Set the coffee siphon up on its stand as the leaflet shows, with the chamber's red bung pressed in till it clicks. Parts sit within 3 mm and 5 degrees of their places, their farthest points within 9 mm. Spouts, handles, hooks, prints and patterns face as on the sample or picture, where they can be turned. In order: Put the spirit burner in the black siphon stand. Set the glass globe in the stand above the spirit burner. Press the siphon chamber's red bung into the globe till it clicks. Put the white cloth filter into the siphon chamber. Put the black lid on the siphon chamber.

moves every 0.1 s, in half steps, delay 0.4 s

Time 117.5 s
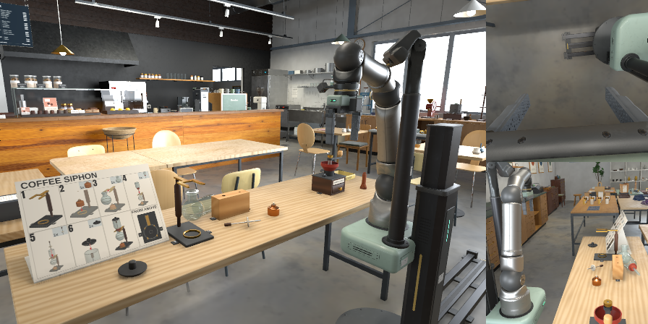C512 R571535477500600499578501563110e629500543

hold
B500503500
B500512500
B500525500
B499537500
B499547500
B500555500
B500560500
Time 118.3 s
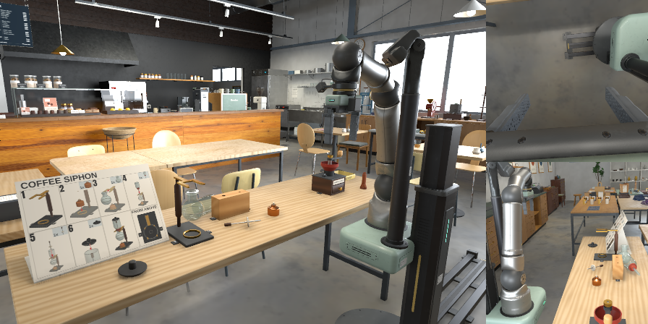C512 R567535474500600499578501563110e625499540

B499562500
B499562500
B500560500
B499556500
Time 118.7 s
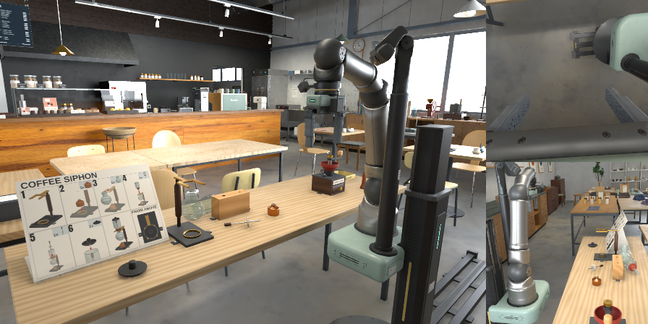C512 R551535461500600499578501563110e612499529

B499550500
B500540500
B500530500
B500518500
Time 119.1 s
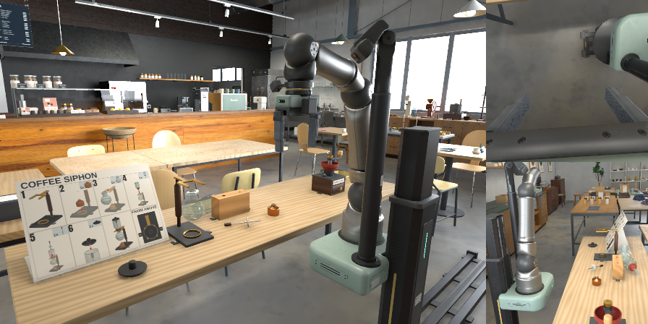C512 R530535444500600499578500563110e591500511

hold
hold
hold
hold
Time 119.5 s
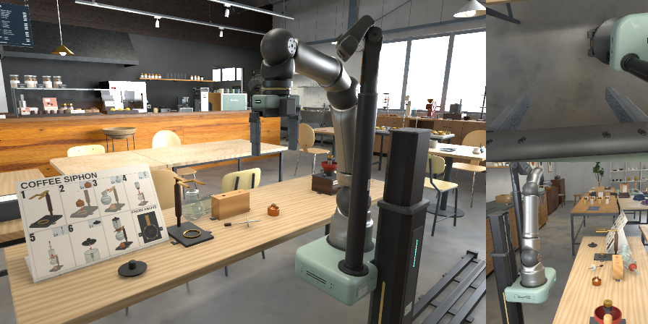C512 R517535432500600499578500563110e575500498

hold
hold
hold
Re491500507
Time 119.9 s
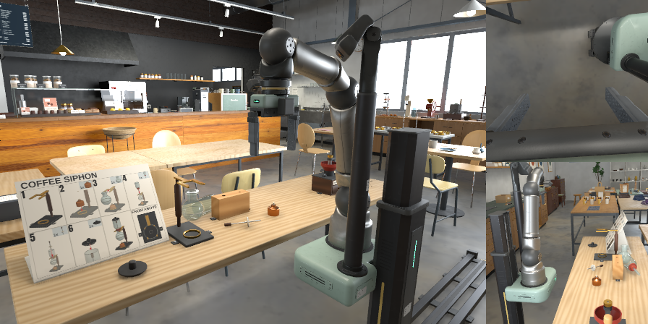C512 R517535433500600499578501563110e575500499

hold
Re484502512
hold
Re483502514
Re478504514
Re478504514
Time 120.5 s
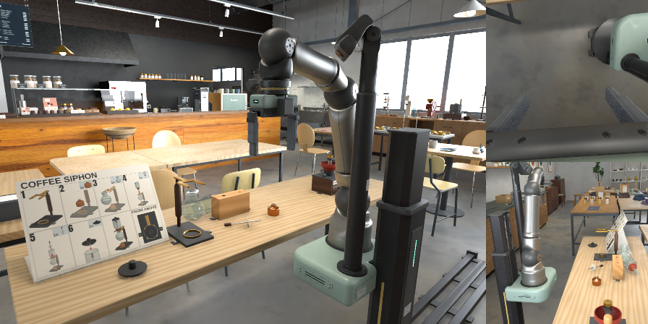C512 R517535433500600499577500563110e573500500

Re478504514
Re474506515
Re472508517
Re470510516
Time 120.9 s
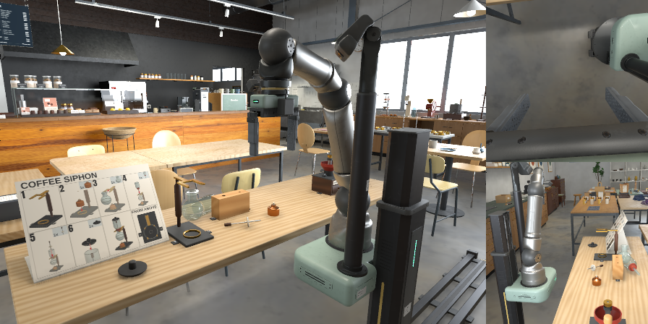C512 R517535433500600499578500563110e570500502

Re465512517
Re462514517
Re460514516
R500508513501502502500
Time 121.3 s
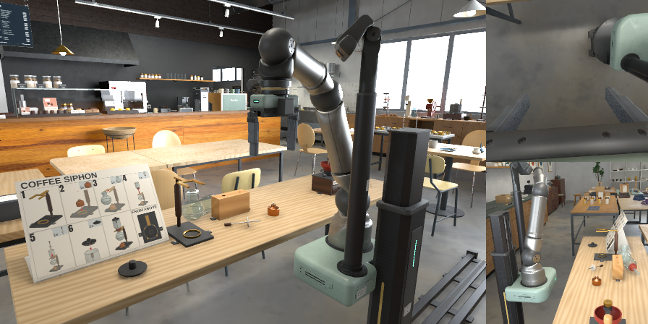C512 R517535433500600499578500563110e565501506

R500518533507504505500e514494525
R506526553512506506500e539484530
R504536570515508509500e558478536
R506542582516508510500e559480540
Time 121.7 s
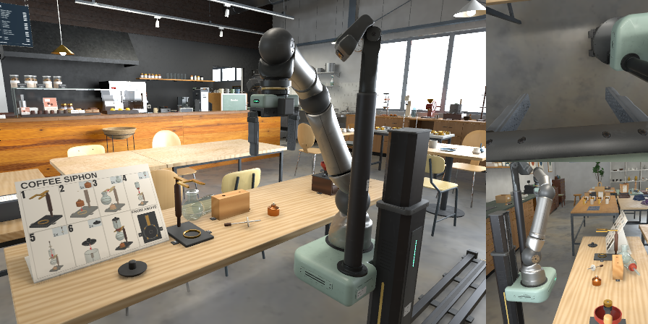C512 R517536434500600500578501563110e557504511

R503546584517508509500e540490548
R502544587519510511500e528496552
R505544590519510511500e526500553
R506544589519510511500e520504555
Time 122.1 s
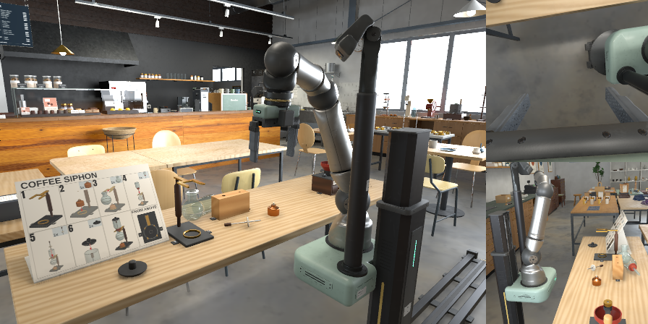C512 R518542446494599509581500559110e564501517

R505544590519512511500
R505544590519512511500
R505546590519510511500
R507544586519510511500
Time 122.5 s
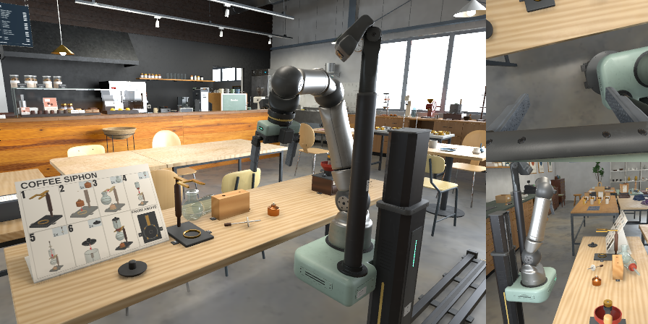C512 R519552466487596523585499553110e572500528

R507540581517510509500
R504532563513506507500
R502522544509504505500
R501512524505504503500
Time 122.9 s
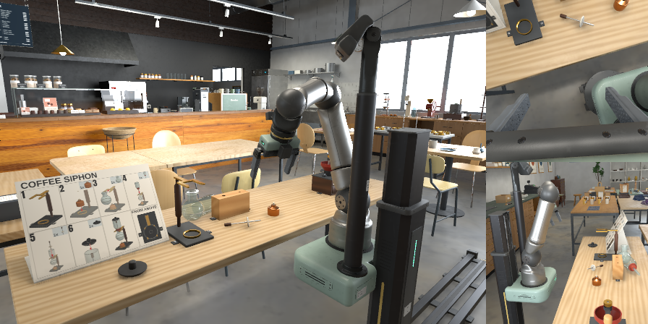C512 R521564488481590539590500545110e575503544

R501502507503502500500
R500500500
hold
hold
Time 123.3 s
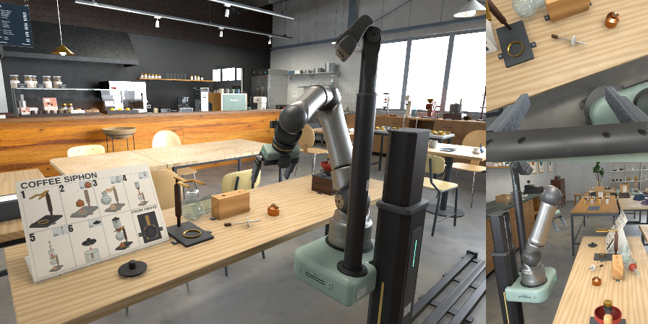C512 R521569499479586547591500541110e576505550

R501506512500502500500
R505518532500506500500
R507532558503510500500
R509542579506516501500
R510548591506522501500e515522552
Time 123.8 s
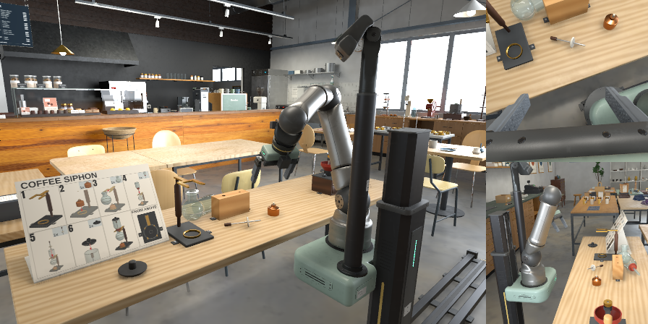C512 R521569499479586547591500541110e576505549

R511550595506524501493
R511550595506526501500
R514550596507530499482
R514550596507532499500
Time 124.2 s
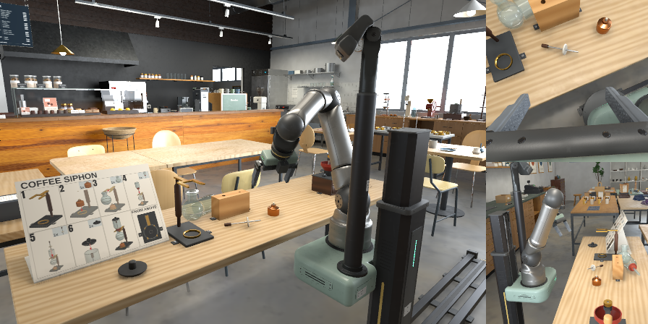C512 R523577513484584551595499531110e579509560

R513550594507530499490
R513550594508530501500e514508515
R513550594507530502496
R513552594506528501500
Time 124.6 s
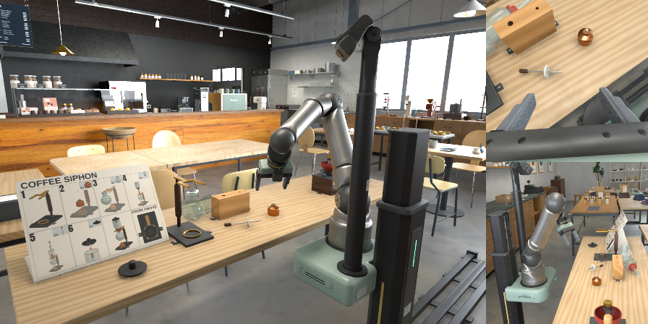C512 R526588535496582557599498510092e585511566

R513550594507526499500
R510548591508524501500e494514522
R509546587506520501500e495524532
R507538571503514500500
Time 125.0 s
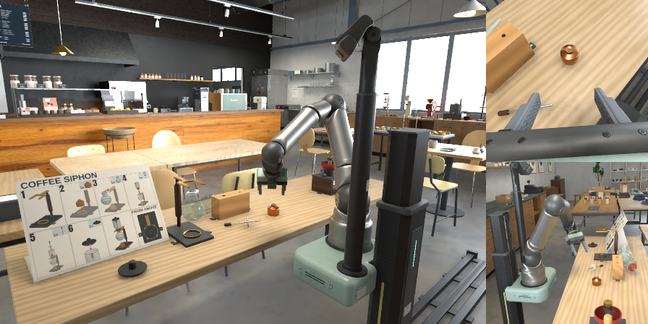C512 R529599553508579561599498489078e588513568

R505528549503508500500
R501514527501504502500
hold
R498500501
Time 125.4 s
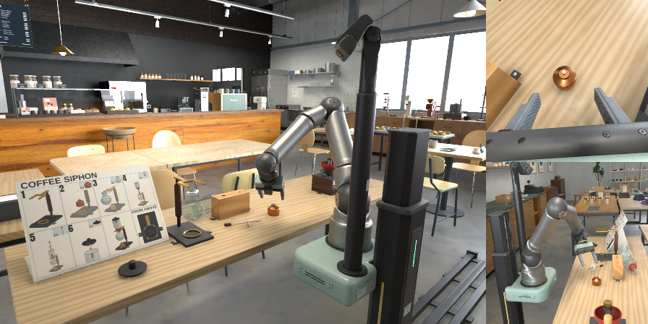C512 R532611576521576561595499469078e587517575

hold
R500500500
R502512506
R507528515
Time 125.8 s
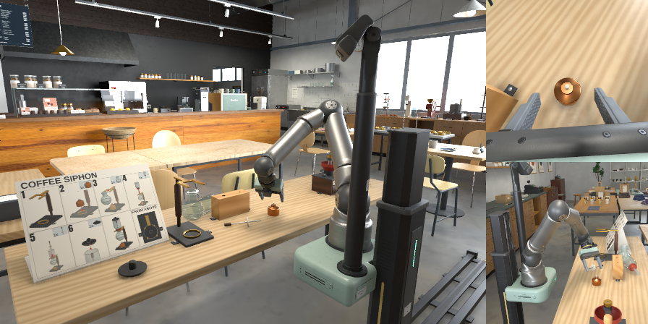C512 R532614581522576561594500467078e587518576

R507542522e490524526
R507548525503500500500e486530531
R507544522e488528527
R505532513500500500500
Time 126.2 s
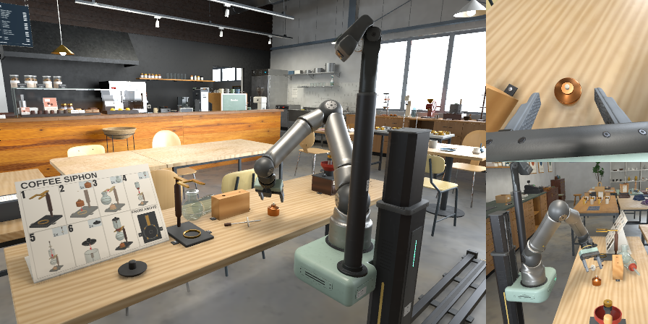C512 R532615581522576562594500467078e587519576

R505526509
R503524508
R502516506
hold
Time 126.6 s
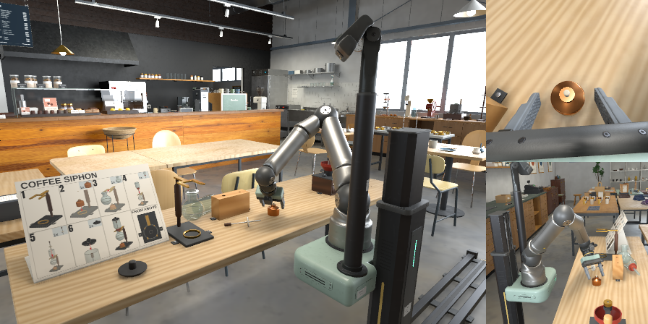C512 R534625587522575562594500466078e584526583

hold
R500500497500500500464
hold
R500500500
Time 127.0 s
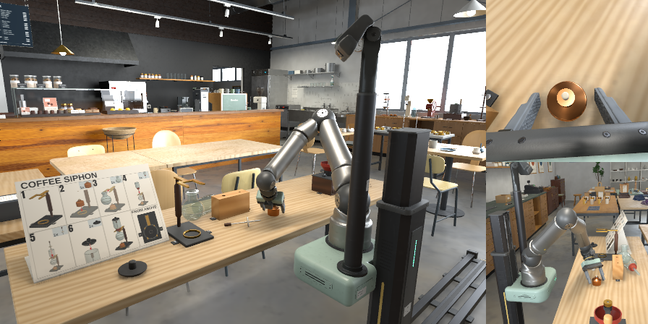C512 R535629588522575562594500467078e583528585

hold
R497496500
R488484491500498500500
R476470479500494500500
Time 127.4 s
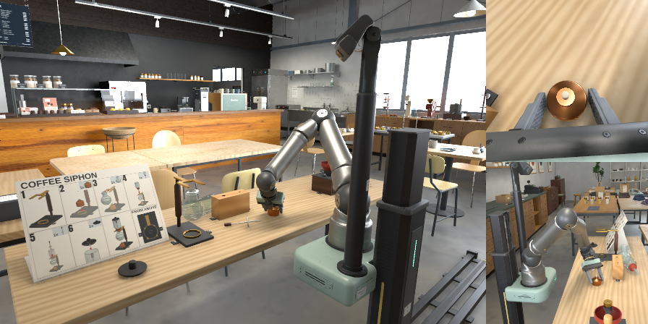C512 R535629588522575562594500466052e583528585

R458460462500490500500e480484480
R444456448500486500500e466488479
R435462439500482500500e454490477
R433468433500480500500e449494477
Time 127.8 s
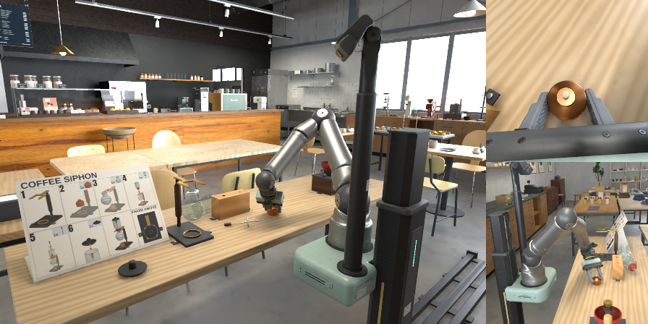C512 R533627587521575562595500468052e582526583

R430474430500478500500e443498476
R432478429500476500500e440502476
R430486427500476500500e436506477
R430492427500476500500e433512476
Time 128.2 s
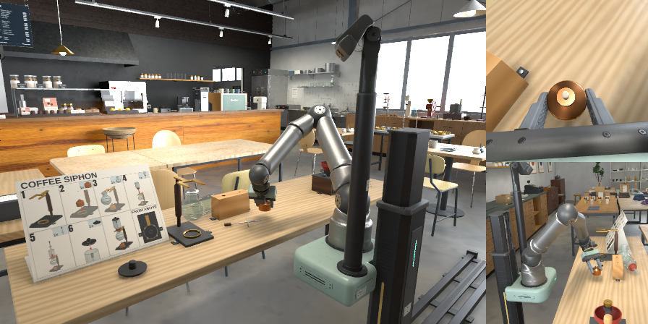C512 R522619577515575564597500477052e576524579

R429498426500474500500e433516473
R428504427500474500500e432518472
R424506430500474500500e432522472
R424510432500474500500e434526471
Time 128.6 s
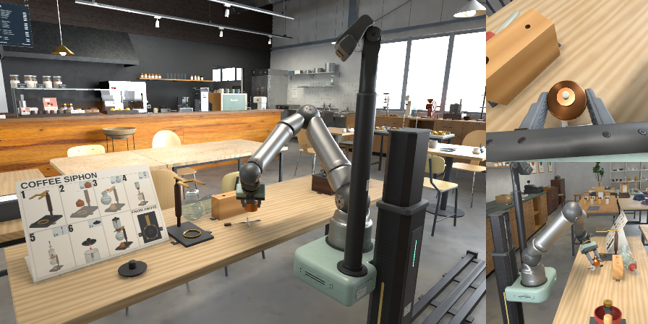C512 R505614559502575566600500497052e559525572

R419514436498474501500e437530471
R416516441498476501500e439532471
R412514449500478500500e444534470
R410512459501480502500e449536471
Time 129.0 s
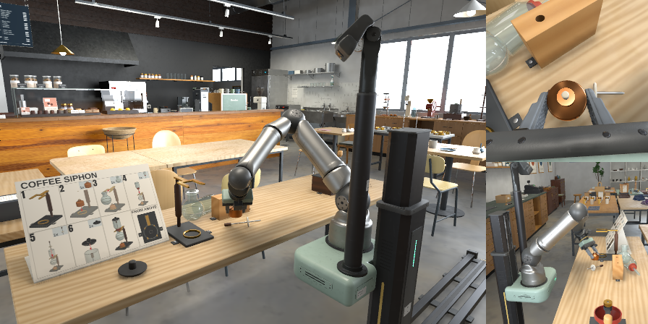C512 R490615545491575565599499515052e547528567

R409510472501482502500e456534476
R418508483500486500500e464530480
R437506491498490501500e475522487
R460502498e487514493
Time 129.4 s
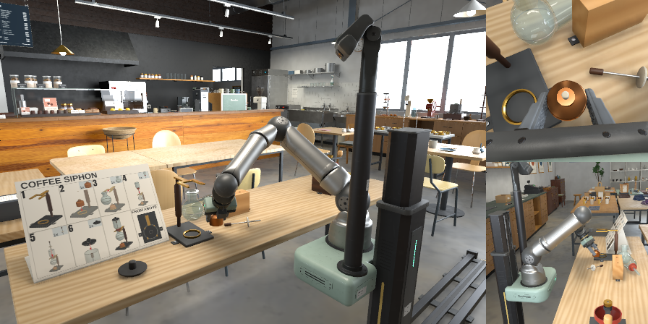C512 R469618530478575562594499534052e530538559

R483500501
hold
hold
hold
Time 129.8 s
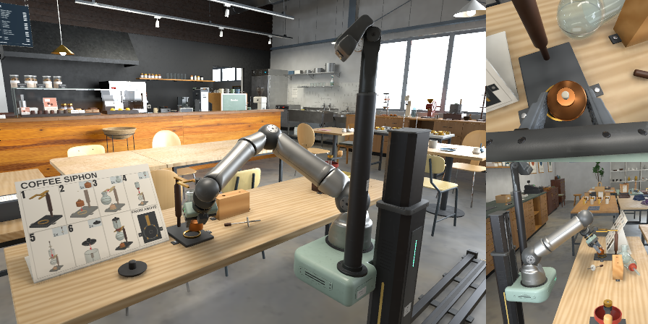C512 R453620527472575559590500543052e524543555

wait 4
R500510503
R498522504
R500522503
R500516500
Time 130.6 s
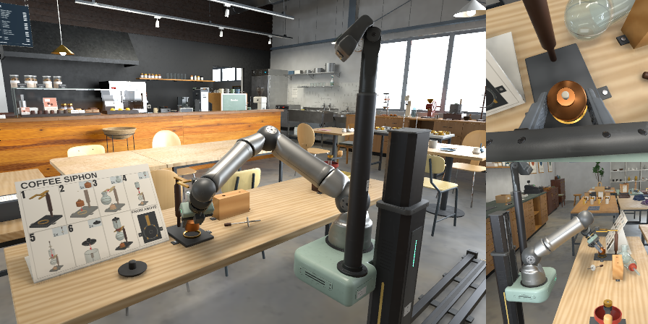C512 R452620527472575559590500543052e524543555

R500516500
R498514501
R500508500
hold
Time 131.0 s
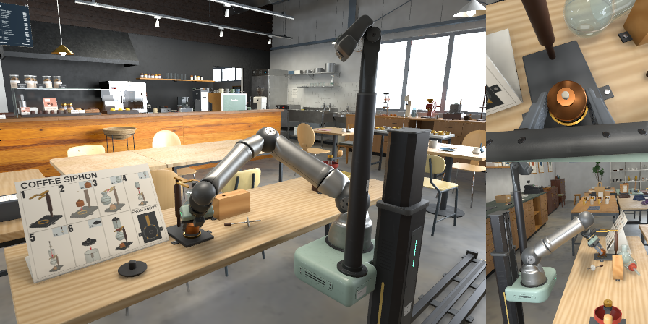C512 R452624527472575559590500543052e523545555

hold
R500500500502498499500
hold
R500500500500500500500
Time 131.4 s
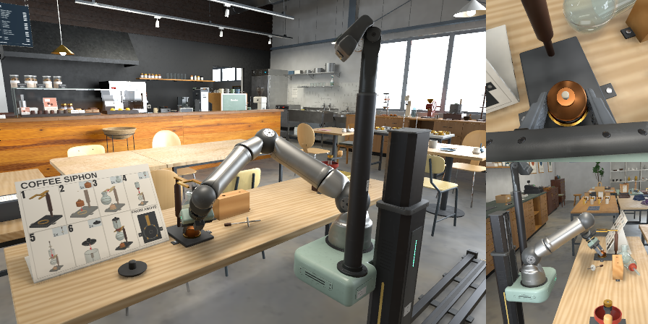C512 R452626528472575559590500543052e522546555

R500500500500500500518
R500500500500500500500
hold
hold
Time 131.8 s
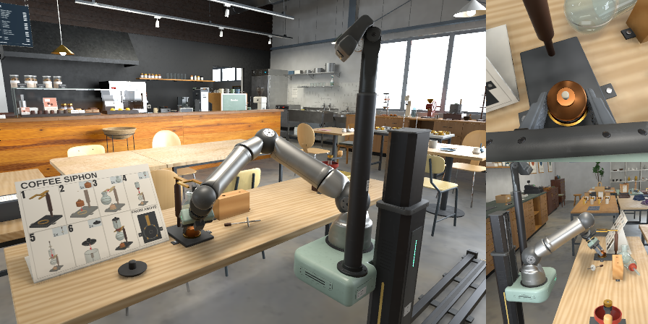C512 R452626528471575560590500543052e522546555

R502498499
R506486488
R511470476e504488492
R520450461499500498500e510476490
R528434455496500498500e517464486
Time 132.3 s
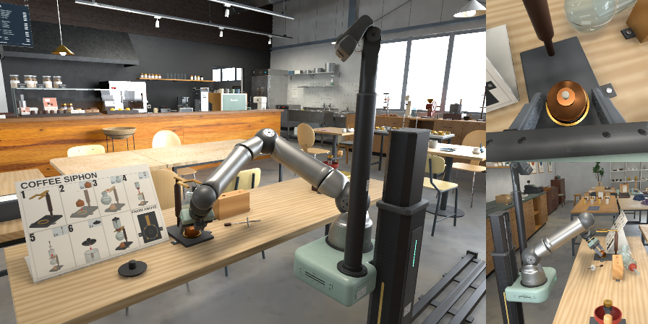C512 R452626528471575560590500543070e522546555

R535422454495498497500e525456490
R542420462493496495500e533454497
R545418473491496495500e542452505
R549414485489498493500e551454513
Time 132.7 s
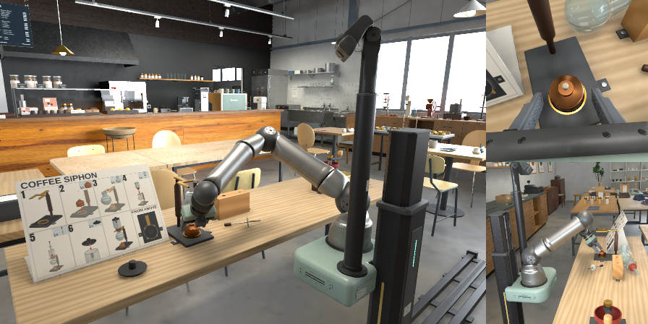C512 R454620523472576559590500543070e523543553

R548414500488496491500e558458523
R547416514487496490500e563464532
R542420531486496488500e563474542
R534426547486494488503e562486550
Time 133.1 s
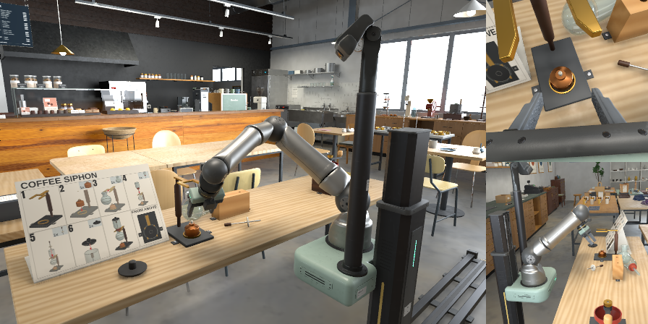C512 R465600513473580553589500546070e534530554

R519438566484494490500e556500555
R503452579484494490503e544514557
R487470587483494488500e525528554
R472488588482494486500e514526540
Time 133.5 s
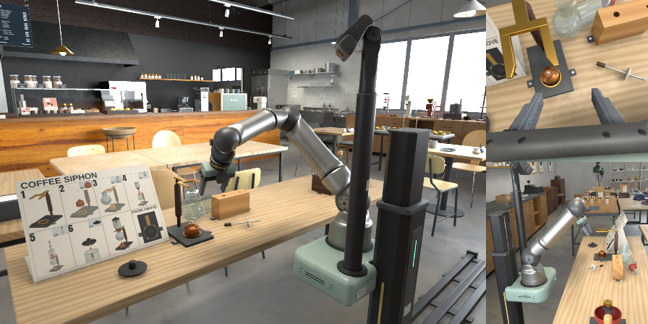C512 R474581518477587543587498550071e548524563

R460506585482494486500e499530531
R452516581483494488500e482542529
R446530578483492488500e469550525
R446538570483492488503e461554518
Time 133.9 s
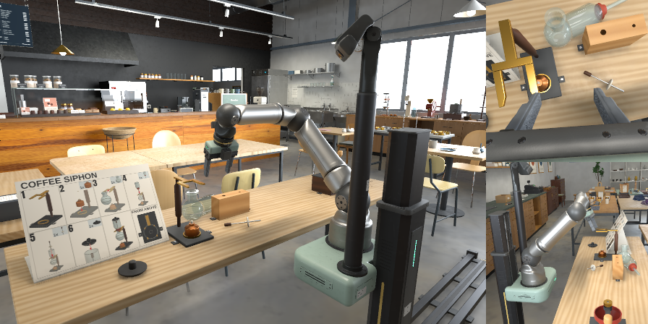C512 R474572535483594530584498554076e555528574

R444544564484494490500e455556510
R443550560484494490500e452556504
R445554553485494491500e450554498
R449554545489496493500e453548491
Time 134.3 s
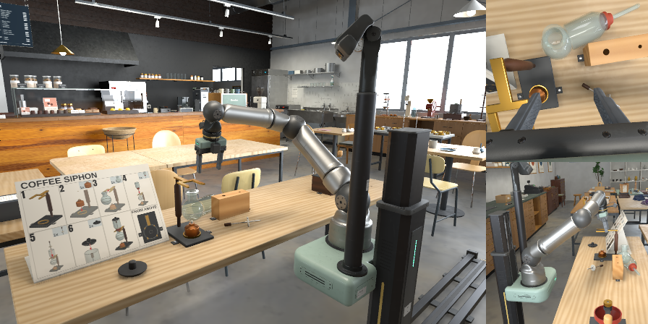C512 R463576553491598516580498560078e548539579

R462542532493498495500e463536488
R475528520496498498500
R487514510
hold
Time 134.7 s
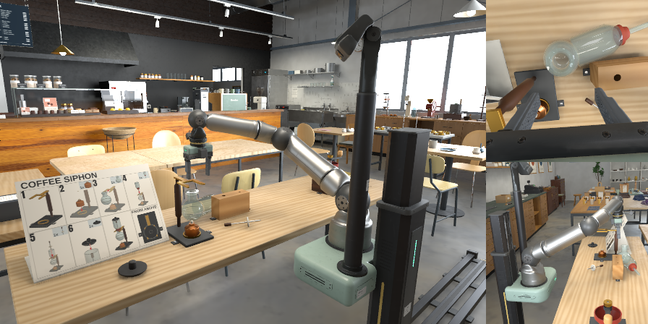C512 R452586565498600504578499563079e540548579

hold
R498516501
R497532500
R497536500
